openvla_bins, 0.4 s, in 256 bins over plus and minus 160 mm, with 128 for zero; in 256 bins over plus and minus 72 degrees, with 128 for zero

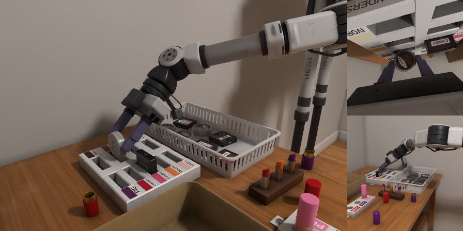R -120 56 566, -55 81 -19, 64 26 -72, 56. Camera 316, -3 -93 -36

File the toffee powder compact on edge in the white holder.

128 135 131 128 128 128 120
